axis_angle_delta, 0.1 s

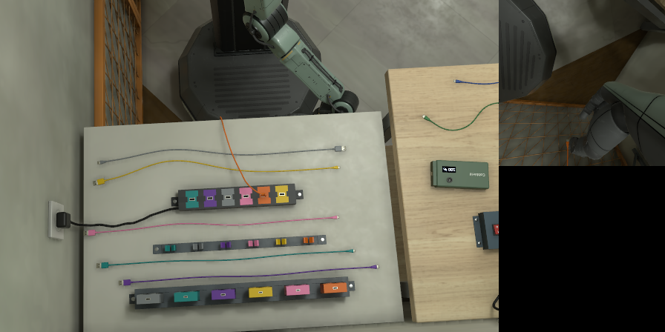R 336 52 569, -15 -96 -24, 50 13 -86, 25, tips 20 26 149, 20 88 150, 8 53 90, -14 48 79. Base. Camera 797 -62 2269, -20 2 -98, 6 100 0

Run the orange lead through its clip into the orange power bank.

position: 0.9 -1.6 0.1; rotation: -0.24 -0.85 -0.47 9.1; gripper: 2.2; thumb: 0.0 0.2 0.0; index: 0.0 -0.6 -0.1; middle: 0.0 0.0 -0.1; ring: 0.0 0.1 0.0
base: 0.0 0.0 0.0
